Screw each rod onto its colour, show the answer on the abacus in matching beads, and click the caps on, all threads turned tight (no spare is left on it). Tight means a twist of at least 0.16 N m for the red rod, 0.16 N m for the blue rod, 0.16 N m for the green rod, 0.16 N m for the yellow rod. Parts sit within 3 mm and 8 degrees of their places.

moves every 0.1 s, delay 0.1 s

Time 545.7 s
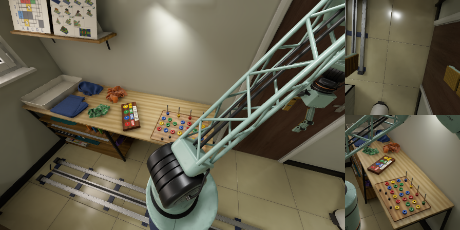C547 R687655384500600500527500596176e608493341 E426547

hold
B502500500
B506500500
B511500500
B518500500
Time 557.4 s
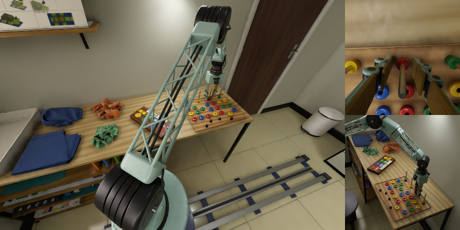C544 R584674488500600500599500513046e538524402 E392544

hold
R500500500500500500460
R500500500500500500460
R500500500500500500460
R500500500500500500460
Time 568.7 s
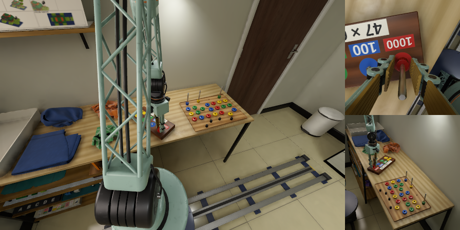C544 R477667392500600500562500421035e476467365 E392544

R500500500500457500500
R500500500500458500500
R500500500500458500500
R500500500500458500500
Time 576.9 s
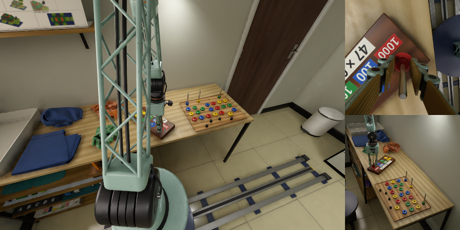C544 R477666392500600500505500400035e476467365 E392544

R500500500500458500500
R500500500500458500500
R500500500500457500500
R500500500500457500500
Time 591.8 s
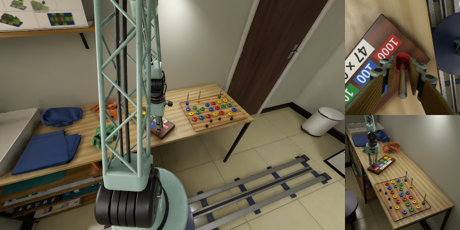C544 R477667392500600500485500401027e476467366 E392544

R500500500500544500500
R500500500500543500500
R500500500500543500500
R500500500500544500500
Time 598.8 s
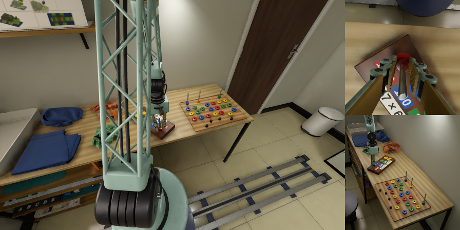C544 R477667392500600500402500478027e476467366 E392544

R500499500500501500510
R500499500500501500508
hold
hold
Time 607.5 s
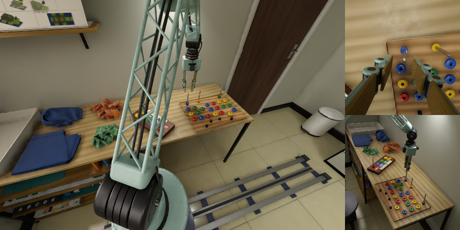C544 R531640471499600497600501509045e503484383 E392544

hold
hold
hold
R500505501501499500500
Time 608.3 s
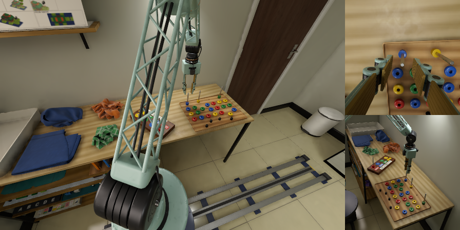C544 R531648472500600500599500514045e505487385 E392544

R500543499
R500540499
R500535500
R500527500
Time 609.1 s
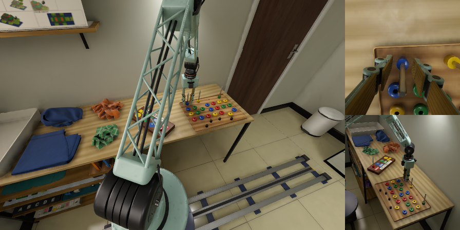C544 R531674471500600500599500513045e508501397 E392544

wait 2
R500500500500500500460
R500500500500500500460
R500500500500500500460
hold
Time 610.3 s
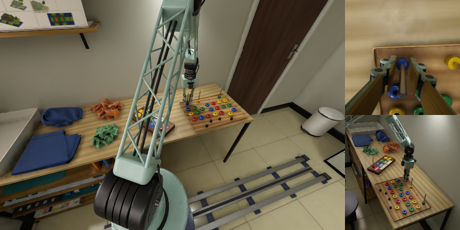C544 R531674471500600500599500513027e508501397 E392544

R498484498500496500500
R495481496500491500500
R487480487500483500500
R478483479499475500500
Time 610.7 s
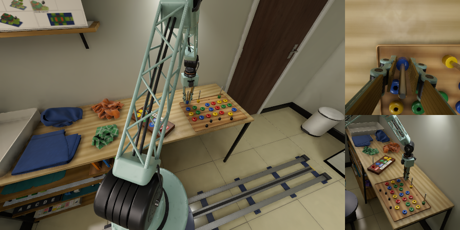C544 R531669471500600500598500520027e507497394 E392544

R471485472499468500500
R466486468499464500500
R464487466498463500500
R463488465498463501500
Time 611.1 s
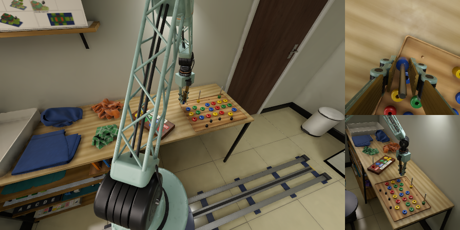C544 R519662460501600501580498560027e500487386 E392544

R464490465498462501500
R464491464498462501500
R463492464497462501500
R463493464497462501500
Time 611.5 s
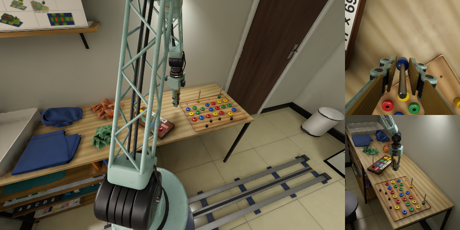C544 R504658445501600502537498593027e490477377 E392544

R463494465498463501500
R463495464498463502500
R462496464498462502500
R463498464498462501500
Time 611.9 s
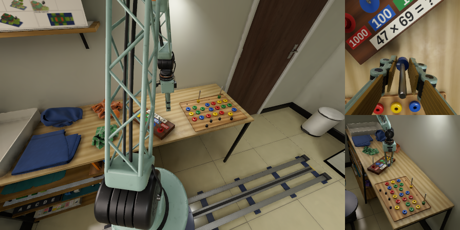C544 R489655430501600501483499598027e481469369 E392544

R463500465498462501500
R464502465498463501500
R467504468498463502500
R471507472498463502500
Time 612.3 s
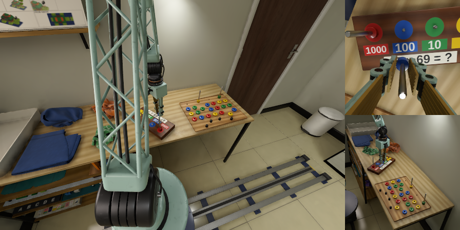C544 R473655415502600501433501574027e471465362 E392544

R478510479498465501500
R484511485498469501500
R491510491499477501500
R495508496499486502500
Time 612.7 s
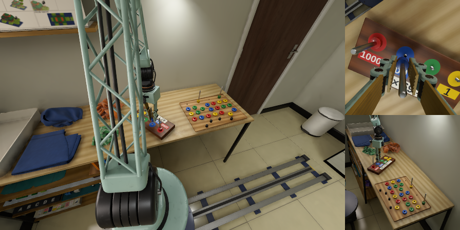C544 R463658406501600500405501532026e465464361 E392544

R498504498500493501500
hold
R500500500500500500500
hold
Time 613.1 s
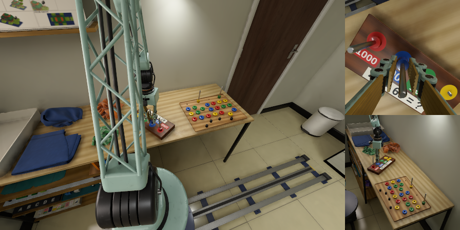C544 R462661404500600500402500519026e465465363 E392544

hold
R500503501
R500507502
R500509501
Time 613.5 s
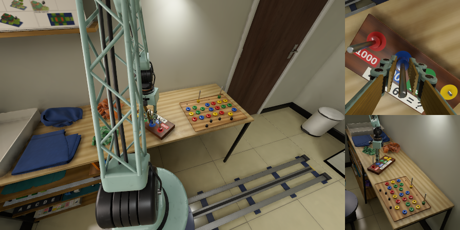C544 R462661404500600500402500519026e465466364 E392544

R500507500
hold
R500501500
hold
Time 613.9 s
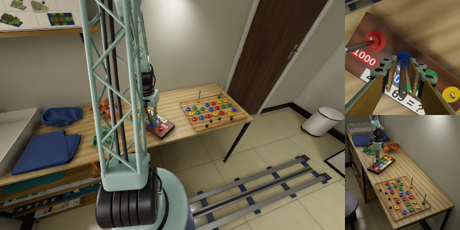C544 R462664405500600500402500519026e464468367 E392544

hold
R500502500
R500504500
R500505500
R500503500500503500500
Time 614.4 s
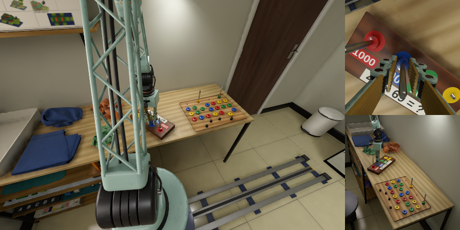C544 R462665405500600500402500519026e464469368 E392544

R500501500500518500500
R500501500500533500500
R500501500500541500500
R500502500500543500500
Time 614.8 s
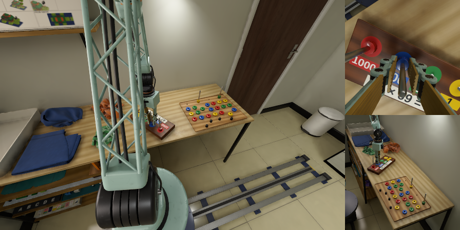C544 R462666405500600499409500542026e464469368 E392544

R500502500500544500500
R499502500500543500500
R499502500500543500500
R499501500500543500500
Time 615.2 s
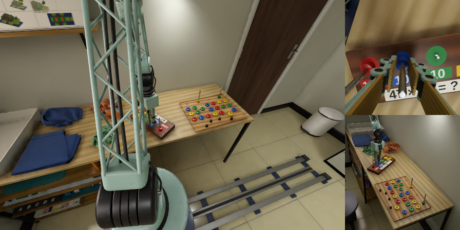C544 R462666405500600500451500587026e465469368 E392544

R499501501500543500500
R499501501500543500500
R499501501500543500500
R499501501500543500500
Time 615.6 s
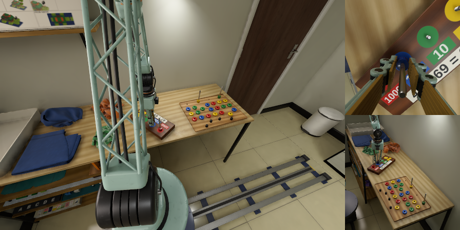C544 R462666404500600500512500599026e464469368 E392544

R499501501500543500500
R499501501500543500500
R499501501500543500500
R500501501500543500500
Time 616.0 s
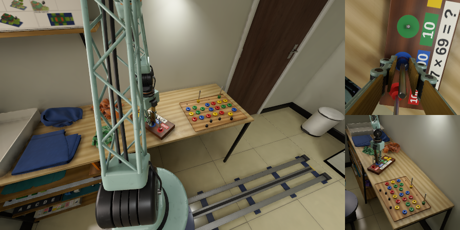C544 R462666404500600500568500574026e464469368 E392544

R500501501501543500500
R500501501501543500500
R500501501500543500500
R500501501500543500500
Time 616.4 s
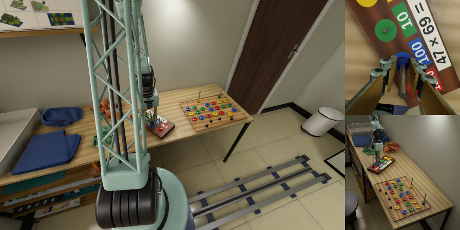C544 R462666404500600500598500520026e464469368 E392544

R500501501500543500500
R500501501501543500500
R500501501500543500500
R500501501500543500500
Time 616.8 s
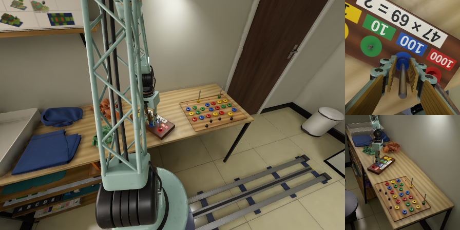C544 R462666404500600499591500459026e464469368 E392544

R500501501500542500500
R500501501501543500500
R500501501501543499500
R500501501500543500500
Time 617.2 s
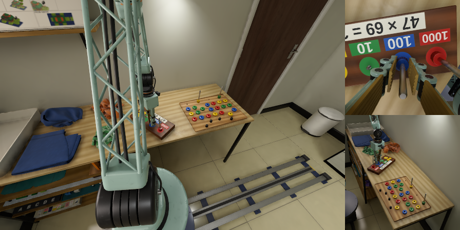C544 R462666404500600500550500413026e464469368 E392544

R500501501500543500500
R500501501500543500500
R500501500501543500500
R500501500501543500500
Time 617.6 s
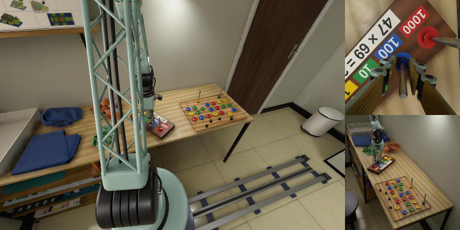C544 R462666404500600499490499401026e464469369 E392544

R500501500500543500500
R500501501499542500500
R500501500500542500500
R500501500501543500500
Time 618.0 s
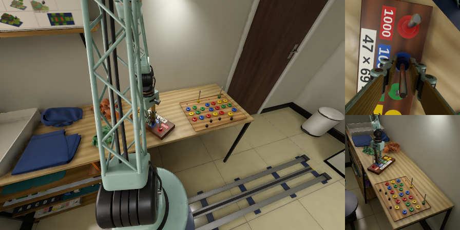C544 R462666404500600499433500425026e464469369 E392544

R500501500500538500510
R500501500500522500509
hold
hold
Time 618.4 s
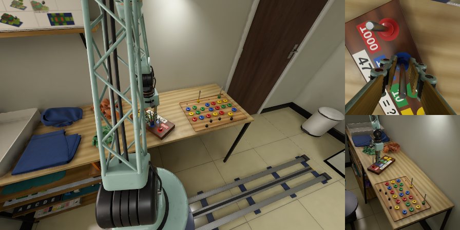C544 R462666404500600500405500467026e464469368 E392544

hold
hold
hold
hold
R500500500500483500500
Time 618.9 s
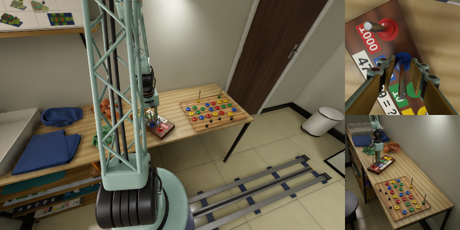C544 R462666404500600500406500467035e464469369 E392544

R500500500500466500500
R500500500500458500500
R500500500500457500500
R500500500500457500500
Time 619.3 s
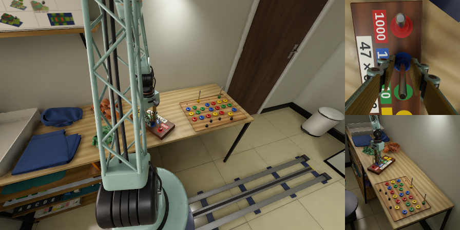C544 R462666404500600500431500428035e464469369 E392544

R500500500500458500500
R500500500500458500500
R500500500500458500500
R501500500500458500500
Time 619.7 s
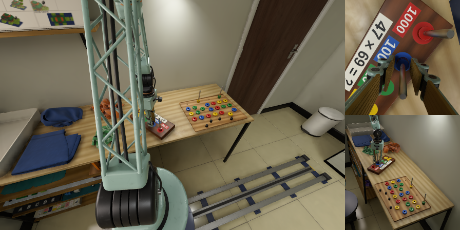C544 R462666404500600500487500401035e464469369 E392544

R501500500500458500500
R500500500500458500500
R499500500500458500500
R500500500500458500500
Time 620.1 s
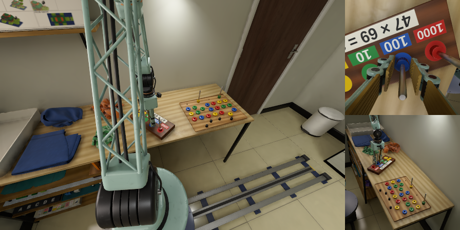C544 R462666404500600500547500412035e465469369 E392544

R500500500500458500500
R500500500500458500500
R500500500500457500500
R500500500500457500500
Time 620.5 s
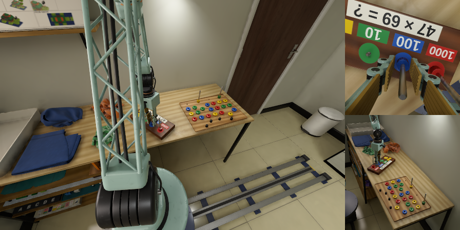C544 R462666405500600500589500455035e464469369 E392544

R500500500500458500500
R500500500500458500500
R500499500500458500500
R500500500500458500500
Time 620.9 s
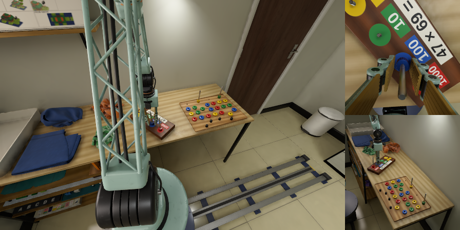C544 R462666404500600500599500516035e464469369 E392544

R500500500500458500500
R500500500500458500500
R500499500500457500500
R500500500500458500500
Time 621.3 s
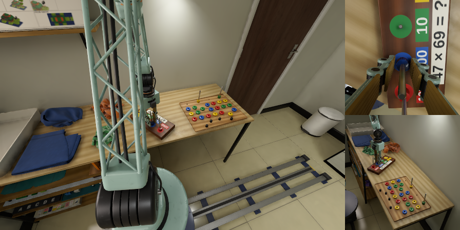C544 R462666404500600500571500571035e464469369 E392544

R500500500500458500500
R500500500500458500500
R500500500500458500500
R500500500500458500500
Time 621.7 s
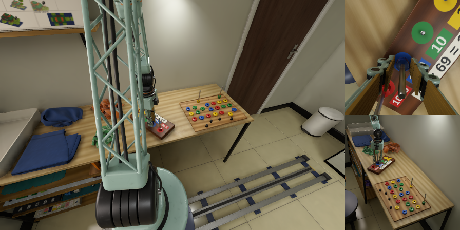C544 R462666404500600499516501599035e464469369 E392544

R500500500500458500500
R500500500500458500500
R500500500500458500500
R501500500500457500500
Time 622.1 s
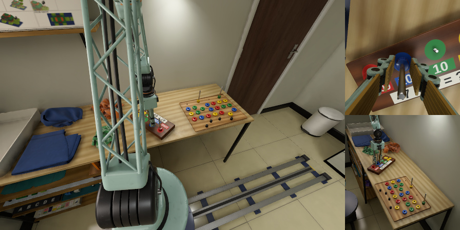C544 R462666404500600499456501590035e464469369 E392544

R501500500500458501500
R500500500500459501500
R500500500500462500500
R500500500500468500484
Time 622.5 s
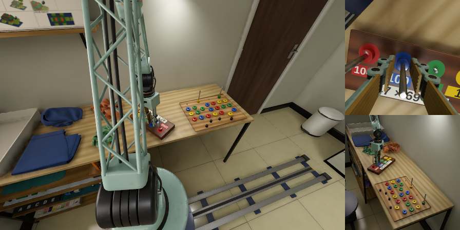C544 R462666404500600500412500548035e464469369 E392544

R500500500500478500500
R500500500500486500500
R499500500500493500500
hold
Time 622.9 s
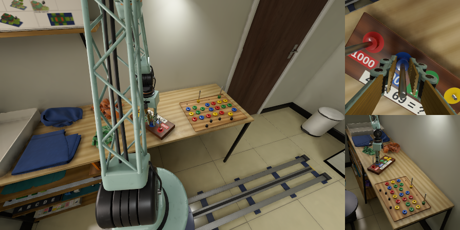C544 R462666404500600500402500519027e464469368 E392544

R500500500
hold
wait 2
R500500500500517500500
R500500500500535500500
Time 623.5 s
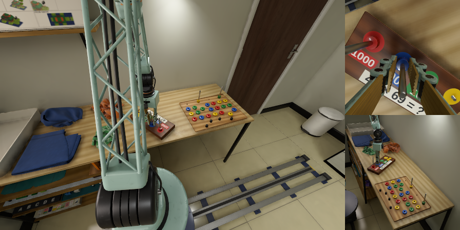C544 R462666405500600500402500519027e464469369 E392544

R500500500500543500500
R500500500500542500500
R500500500500542500500
R500500500500542500500
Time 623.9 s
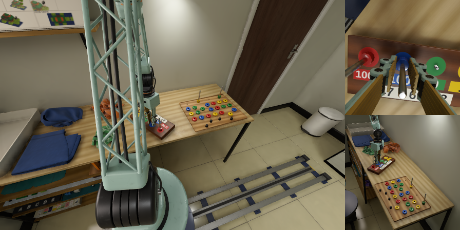C544 R462666404500600500427500568027e464469369 E392544

R500500500500543499500
R500500500500543500500
R500500500500543500500
R500500500500542500500
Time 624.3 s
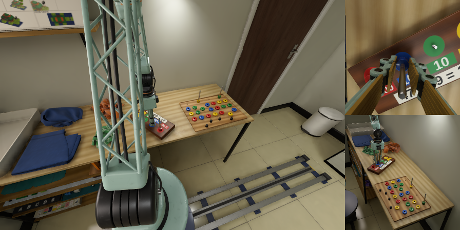C544 R462666404500600500481500598027e464469368 E392544

R500500500500543500500
R500500500500543500500
R500500501500543500500
R500500501500542500500
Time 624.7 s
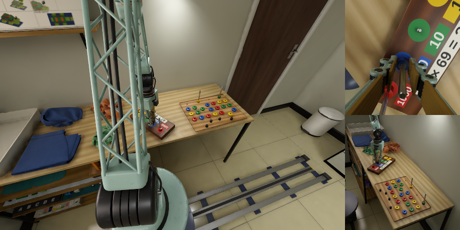C544 R462666404500600500542500591027e464469369 E392544

R500500501500542500500
R500500501500542500500
R500500501500543500500
R500500501500543500500
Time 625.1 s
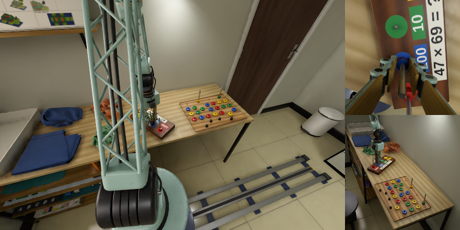C544 R462666404500600500587500549027e464469369 E392544

R500500501501543500500
R500500501500542499500
R500500501500542500500
R500500500500542500500
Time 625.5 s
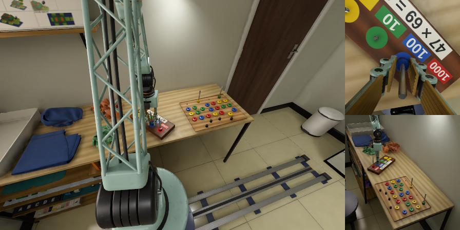C544 R462666404500600500599500489027e464469369 E392544

R500500500501542500500
R500500500500542499500
R500500500500543500500
R500500500500543500500
